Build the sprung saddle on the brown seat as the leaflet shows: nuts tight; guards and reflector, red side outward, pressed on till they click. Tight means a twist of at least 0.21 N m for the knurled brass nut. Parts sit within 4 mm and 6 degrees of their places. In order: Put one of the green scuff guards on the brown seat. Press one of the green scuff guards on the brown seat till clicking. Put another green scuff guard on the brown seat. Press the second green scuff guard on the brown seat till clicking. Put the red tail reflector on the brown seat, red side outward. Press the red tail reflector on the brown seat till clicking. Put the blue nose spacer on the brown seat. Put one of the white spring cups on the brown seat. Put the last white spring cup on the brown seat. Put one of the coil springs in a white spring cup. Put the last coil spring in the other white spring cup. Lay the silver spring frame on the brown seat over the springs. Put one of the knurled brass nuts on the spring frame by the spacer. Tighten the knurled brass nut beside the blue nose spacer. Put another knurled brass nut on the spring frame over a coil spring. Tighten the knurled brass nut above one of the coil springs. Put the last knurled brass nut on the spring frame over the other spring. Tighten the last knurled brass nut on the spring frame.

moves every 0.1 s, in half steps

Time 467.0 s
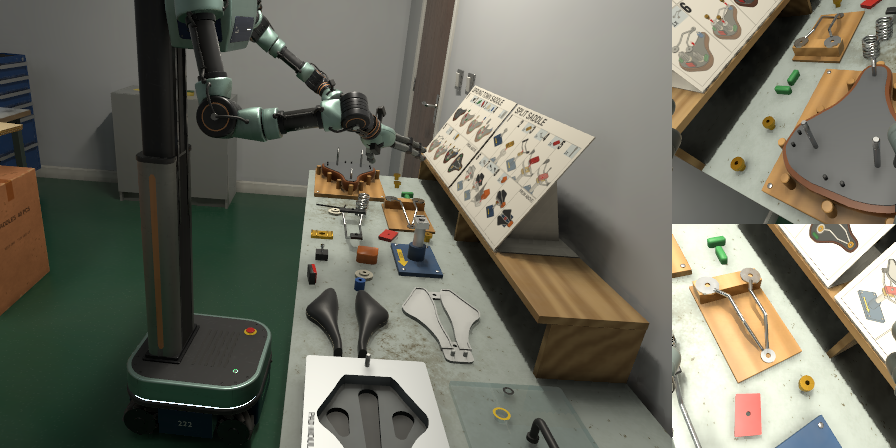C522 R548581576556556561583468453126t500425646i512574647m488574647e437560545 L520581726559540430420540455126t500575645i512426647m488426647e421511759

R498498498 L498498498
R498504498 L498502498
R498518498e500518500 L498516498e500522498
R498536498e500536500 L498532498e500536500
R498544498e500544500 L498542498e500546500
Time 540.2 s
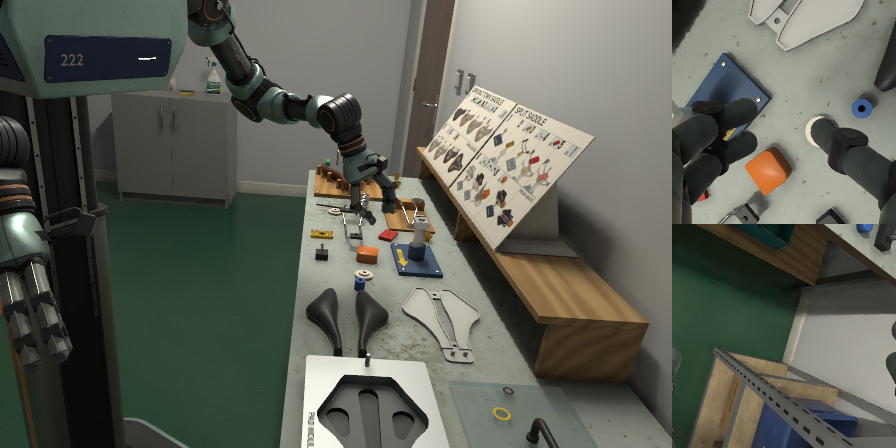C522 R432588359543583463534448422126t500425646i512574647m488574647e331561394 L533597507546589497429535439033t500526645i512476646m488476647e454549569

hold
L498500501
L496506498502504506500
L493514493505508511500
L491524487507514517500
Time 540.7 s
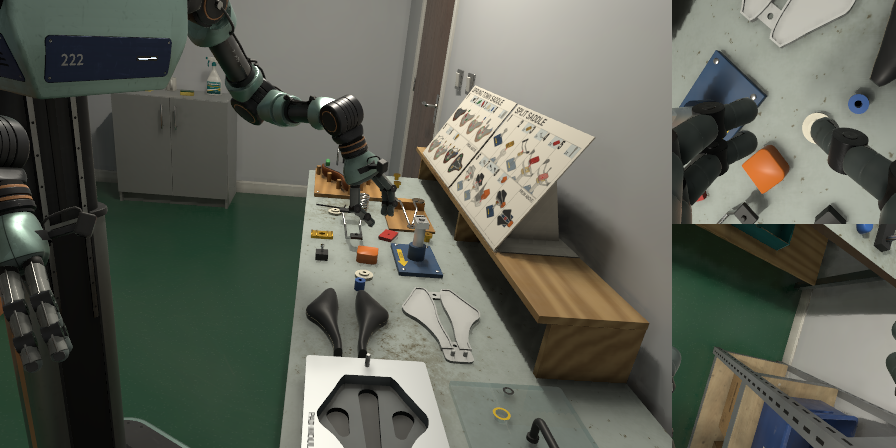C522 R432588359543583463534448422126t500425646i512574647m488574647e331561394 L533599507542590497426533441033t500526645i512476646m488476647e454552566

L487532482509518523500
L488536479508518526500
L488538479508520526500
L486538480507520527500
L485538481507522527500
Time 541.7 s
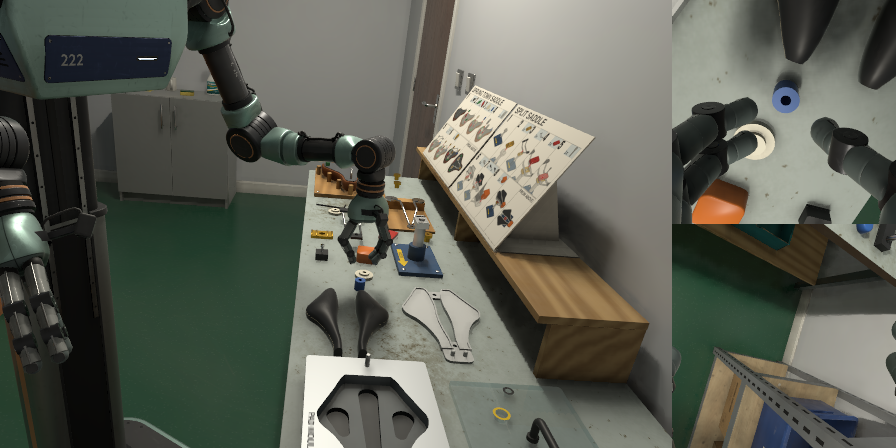C522 R432588359543583463534448422126t500425646i512574647m488574647e331561394 L526621497501600500404501472033t500526645i512476646m488476647e457567537

hold
L498498501500500500500
hold
L500502500
L501518502
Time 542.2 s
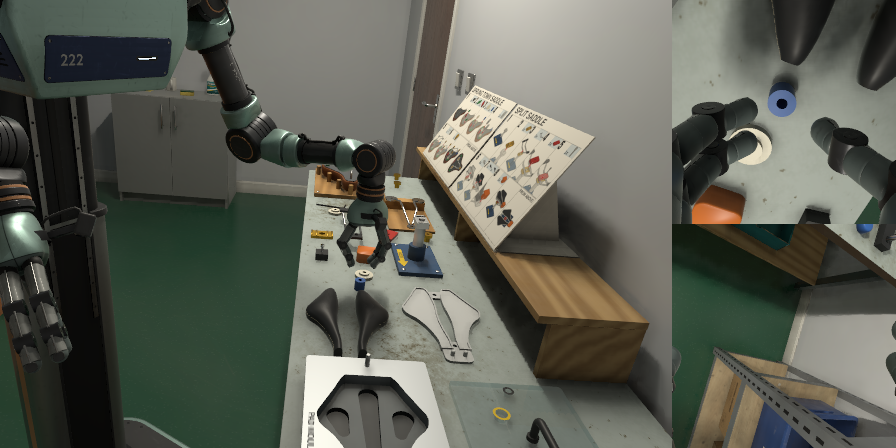C522 R432588359543583463534448422126t500425646i512574647m488574647e331561394 L526623497500600500404500473033t500526645i512476646m488476647e457567537

L500534503502500499500
L497542502
L498540501
L498536501
L498530501
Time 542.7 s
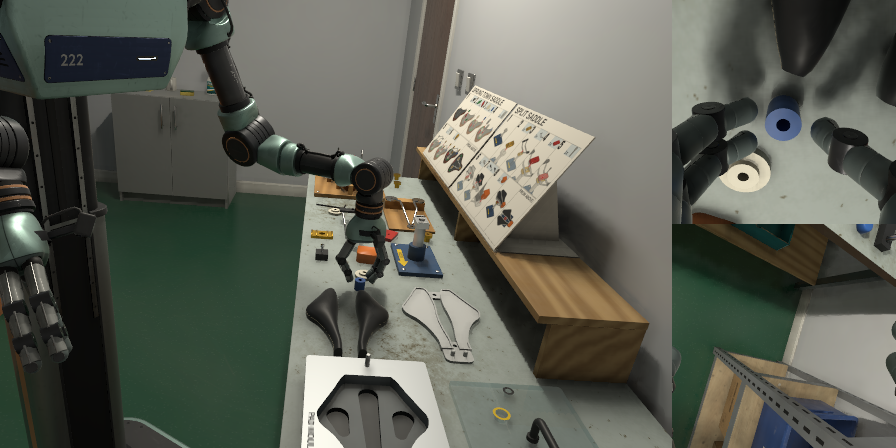C522 R432588359543583463534448422126t500425646i512574647m488574647e331561394 L526633498500600500404500473033t500526645i512476646m488476647e455569533

L498518501
hold
hold
hold
Lt500495500i500505500m500505500
hold
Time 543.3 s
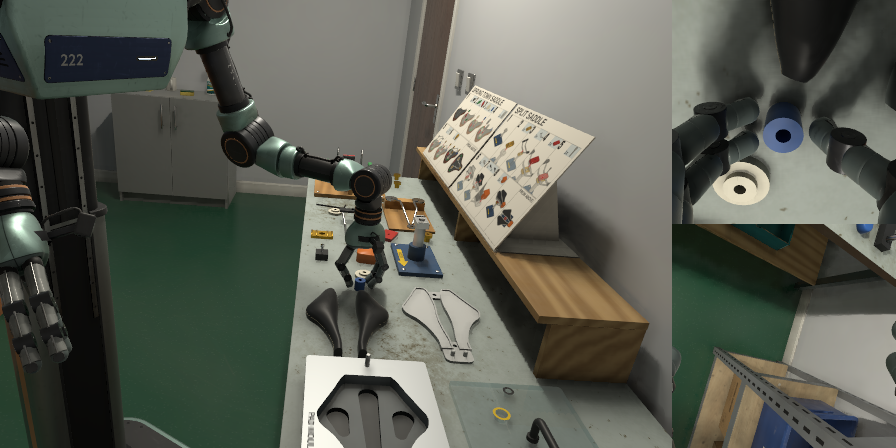C522 R432588359543583463534448422126t500425646i512574647m488574647e331561394 L526635498500600500404500473028t500523645i512478646m488478647e455569533

Lt500495500i500505500m500505500
Lt500495500i500505500m500505500
Lt500495500i500505500m500505500
Lt500495500i500505500m500505500
Lt500500499i500499500m500505500
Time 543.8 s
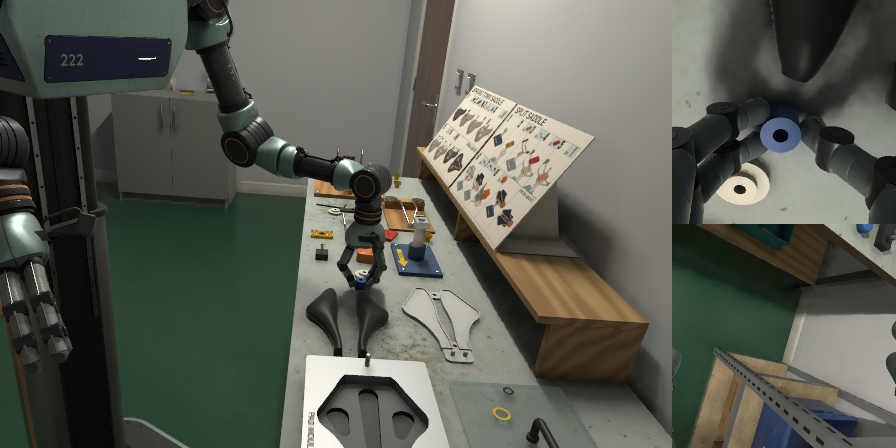C522 R432588359543583463534448422126t500425646i512574647m488574647e331561394 L526635498500600500404500473017t500518646i512483647m488484647e455569533

Lt500497499i500502499m500502499
Lt500493497i500505498m500504498
Lt500490497i500507498m500505498
Lt500493497i500505498m500504498
Lt500494498m500505498
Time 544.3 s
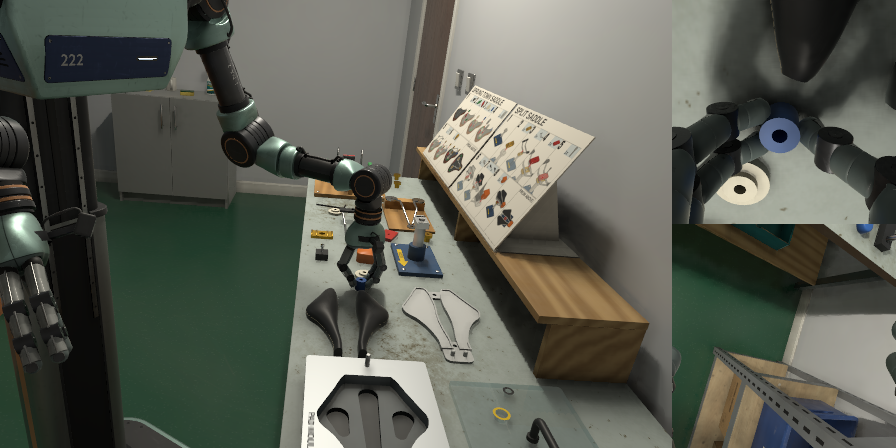C522 R432588359543583463534448422126t500425646i512574647m488574647e331561394 L526635498500600500404500473016t500516645i512483646m488484646e455569533

hold
Li500506498
hold
L498490501t500493497
L498478501
L500460503500498497500m500506498
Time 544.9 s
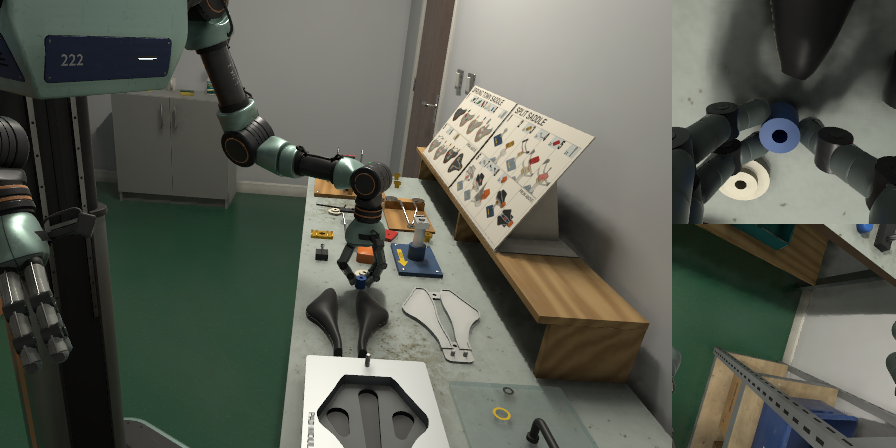C522 R432588359543583463534448422126t500425646i512574647m488574647e331561394 L526633498500600500404500473016t500516645i512484646m488484646e455569533

L499440506499496496500t500493498
L498432511499490488500
L497434517496484481500t500492497i500507498
L497440519496480476500t500491497m500507498
L498440521495478475500
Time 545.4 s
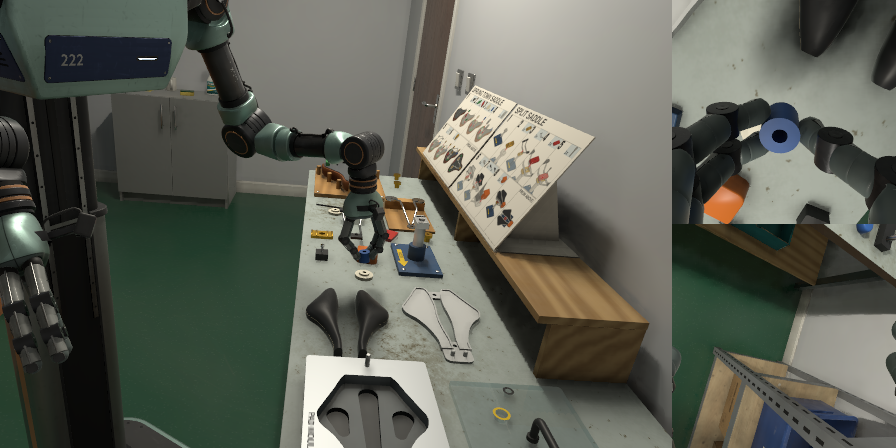C522 R432588359543583463534448422126t500425646i512574647m488574647e331561394 L526617501514599499408512462015t500516645i512484646m488484646e452566545

L498442521495478475500
L498444521492478474500i500508498
L498444521492480474500
L498444521492480474500
L498452518491482477500
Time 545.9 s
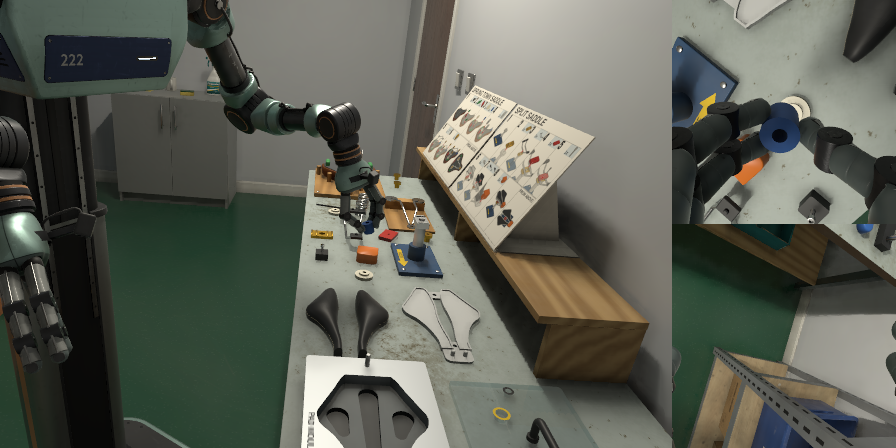C522 R432588359543583463534448422126t500425646i512574647m488574647e331561394 L527602506537593498423530444015t500516645i512484647m488485646e450554565

L498462514490486482500
L499474508495492489500
hold
hold
L500498500500500500500
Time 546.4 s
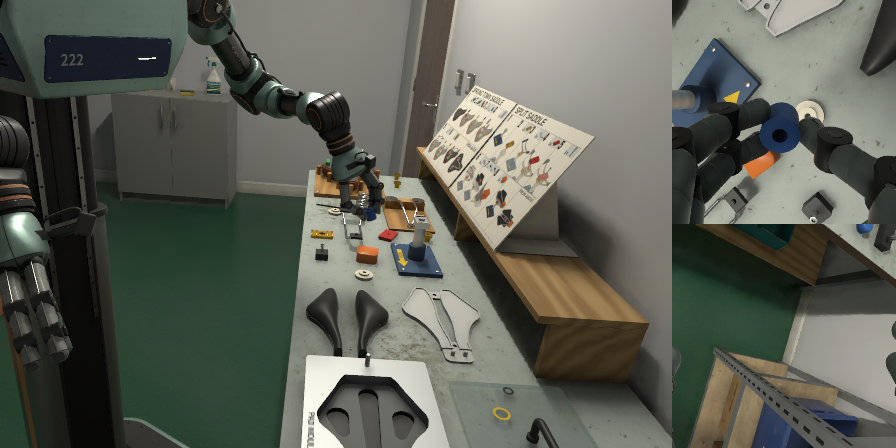C522 R432588359543583463534448422126t500425646i512574647m488574647e331561394 L527597508545589497430534438015t500516645i512484647m488485646e452546573

hold
hold
B500502502
L497498500 B502509507
B504520516
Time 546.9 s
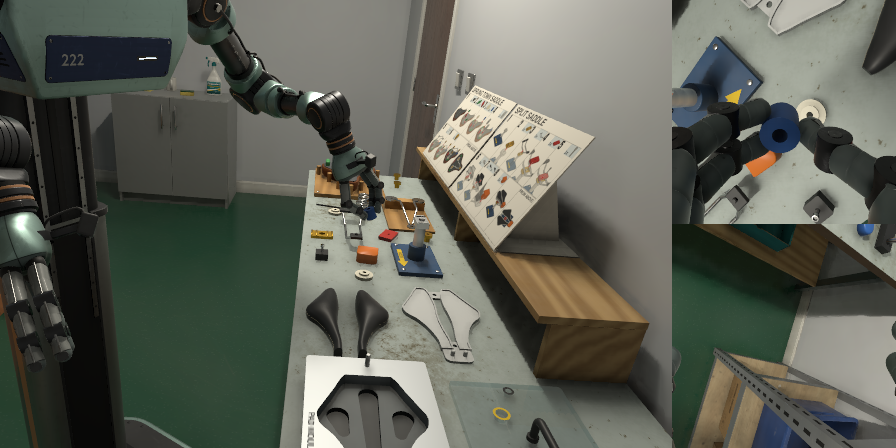C522 R433588360543583464534448422126t500425646i512574647m488574647e333561394 L527596510546589498430534437015t500516645i512484647m488485646e452546575

B506530524
B508540532
B509548539
B510555545
B511561549
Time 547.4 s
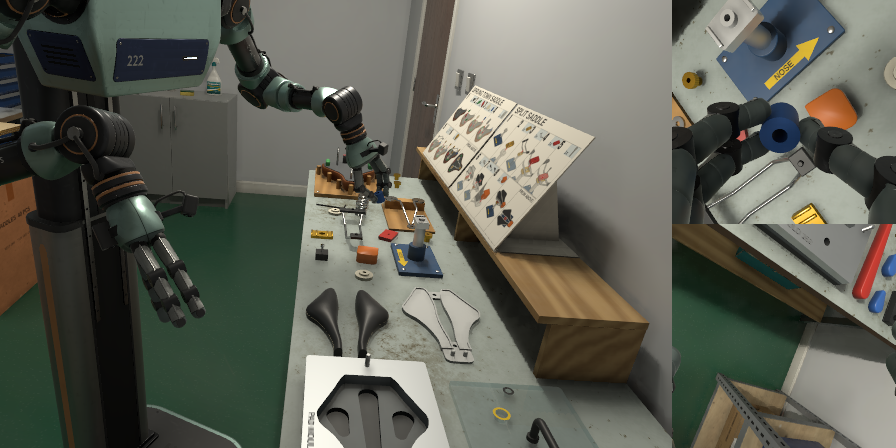C522 R461588385547583470544448427126t500425646i512574647m488574647e357562406 L535597545545589504439534429015t500516645i512484647m488485646e453545599

L496498502 B511565552
B511566554
B511567555
B511566554
B511566553
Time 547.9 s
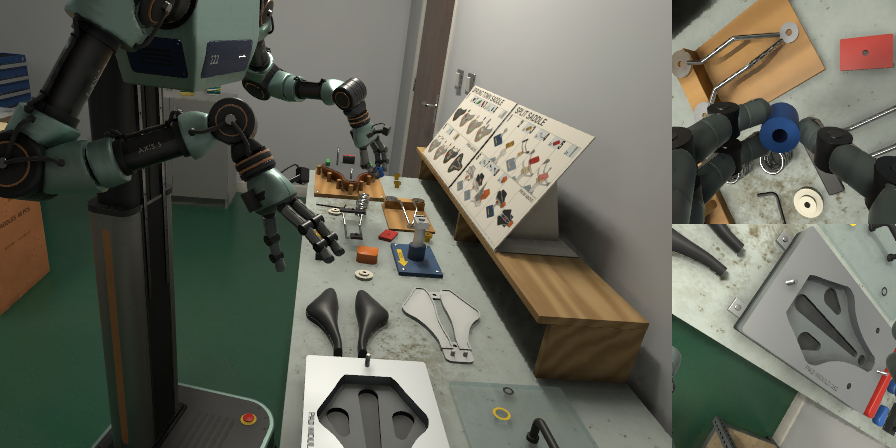C522 R498588430552583479558448437126t500425646i512574647m488574647e392561430 L539597602544589512454534418015t500516645i512484647m488485646e447545639

B510560549
B510555545
B509548540
B508540533
B505530525
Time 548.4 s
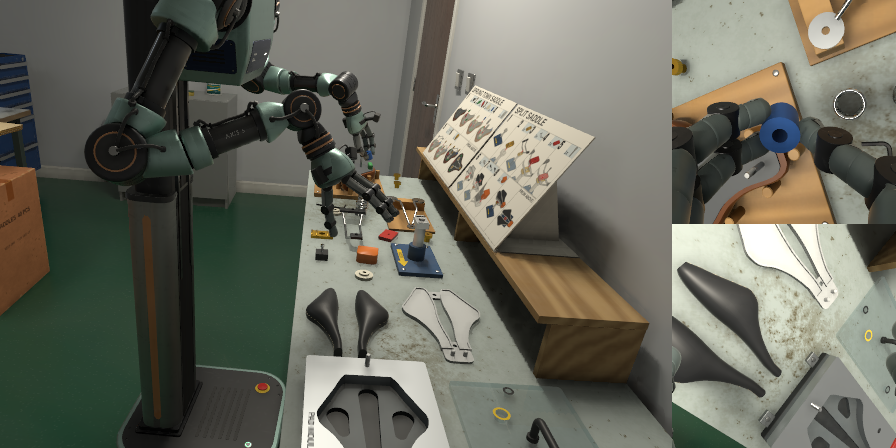C522 R521588471555583487567448447126t500425646i512574647m488574647e416561453 L534597648541589518467533412015t500516645i512484647m488485646e437545669

B504521517
B502510508
hold
hold
hold
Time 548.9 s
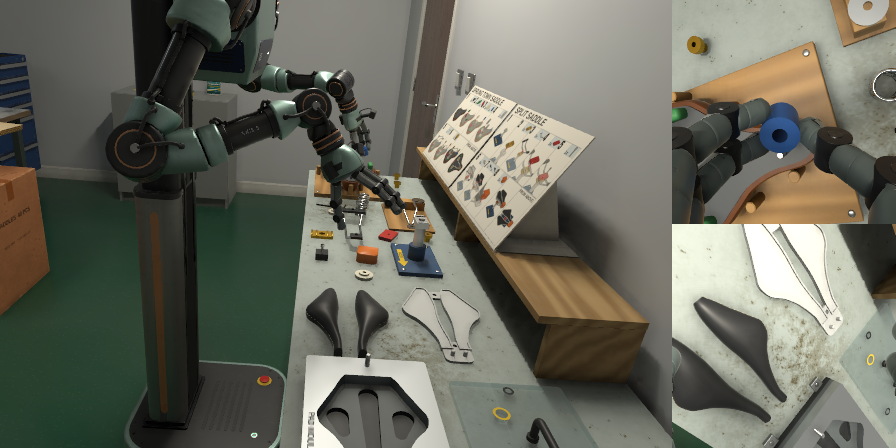C522 R524588479555583490568448449126t500425646i512574647m488574647e420561458 L532597656541589520470534411015t500516645i512484647m488485646e435546674

hold
hold
hold
hold
hold
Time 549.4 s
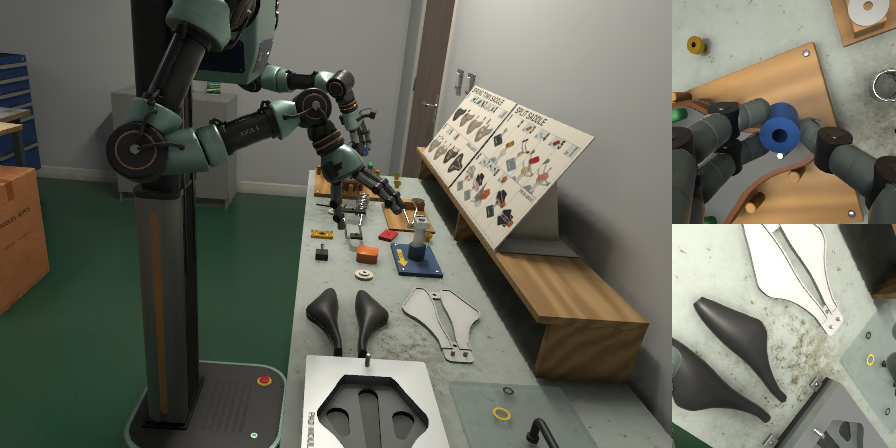C522 R524588479555583490568448449126t500425646i512574647m488574647e420561459 L532597656541589520470534411015t500516645i512484647m488485646e435546674

L496500500496496504500
L493504507491490509500
L491508515487484513500
L490510519483480517500
L488510519484480519500
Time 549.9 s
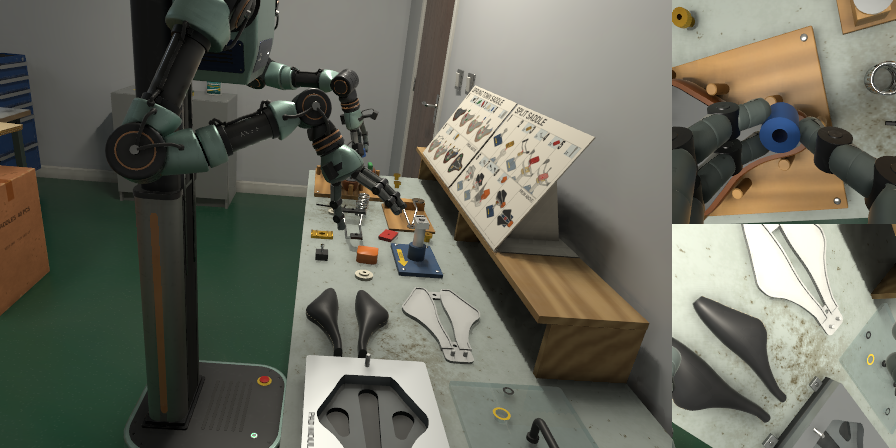C522 R524588479555583490568448449126t500425646i512574647m488574647e420561459 L530599658530594516477523405015t500516645i512484647m488485646e438543677

L488512519484478521500
L488512519484476521500
L485512517484476521500
L486512519488478521500
L487514517490478521500
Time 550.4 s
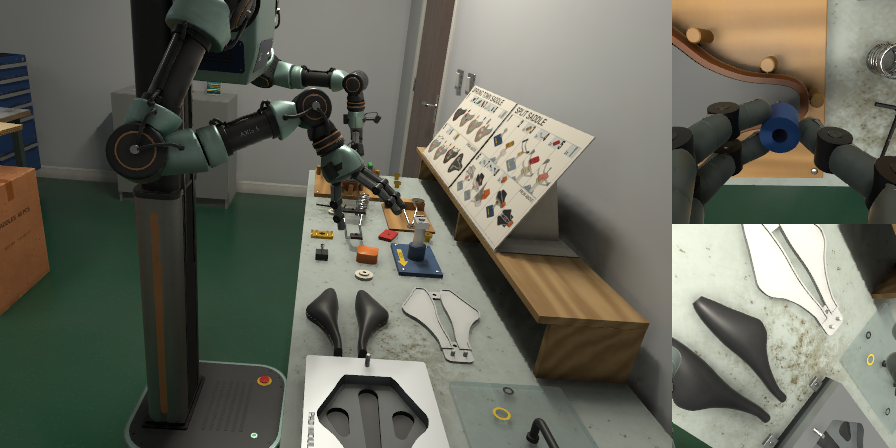C522 R524588479555583490568448449126t500425646i512574647m488574647e420561459 L526603663509599506495507400015t500516645i512484647m488485646e444543678

L491524511491484517500
L494532504497492508500
L496522500
L496506500500500500500
L498498500500500500500
